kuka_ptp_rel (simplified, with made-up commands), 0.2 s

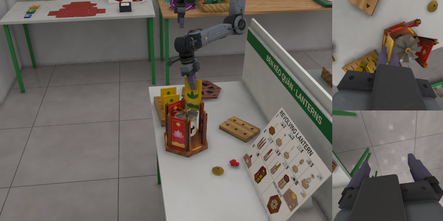R joints -23 17 -15 121 67 -100 -46, 260 -293 268, 0 0 -100, 0 -100 0, 94. L joints 3 22 30 80 18 -101 96, 326 626 277, -22 14 -97, 54 84 -1, 8. Torso joints 744. Base. Camera 597 2077 1080, -8 -84 -54, -99 10 -2

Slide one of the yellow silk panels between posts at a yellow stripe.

L: PTP_REL {A1 1.22, A2 -1.19, A3 0.14, A4 -5.55, A5 0.12, A6 5.41, A7 -0.31}
L: GRIP(5.7)
